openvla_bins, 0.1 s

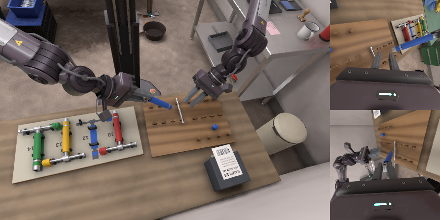R -63 -42 598, 74 14 66, -64 48 61, 17. L 93 -31 698, -65 63 42, -76 -51 -40, 22. Base. Camera 1522, 11 -48 -87

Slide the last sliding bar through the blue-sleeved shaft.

127 128 127 121 103 141 0 125 131 134 146 140 110 52 128 128 128
